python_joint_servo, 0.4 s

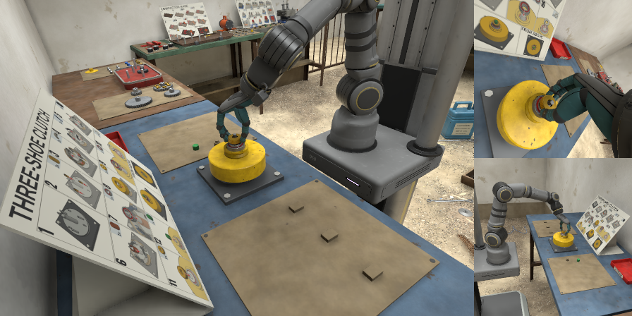R joints 26 5 41 105 -42 66 90, 474 2 106, 0 1 -100, 53 -85 -1, 25, tips 13 20 104, 21 57 106, 5 58 105. Torso joints 369. Base. Camera 731 495 405, -39 -75 -54, -86 51 -8
arm.servo_j([0.445, 0.096, 0.712, 1.829, -0.741, 1.145, 1.562])
arm.gripper.move(0.025)
arm.move_thumb(0.013, 0.020, 0.104)
arm.move_index(0.021, 0.057, 0.106)
arm.move_middle(0.005, 0.058, 0.105)
torso.move(0.369)
base.move(0.000, 0.000, 0.000)

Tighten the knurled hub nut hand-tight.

arm.servo_j([0.230, 0.496, 0.654, 1.371, -0.771, 1.821, 2.316])
arm.gripper.move(0.010)
arm.move_thumb(0.016, 0.036, 0.100)
arm.move_index(0.019, 0.048, 0.103)
arm.move_middle(0.005, 0.051, 0.103)
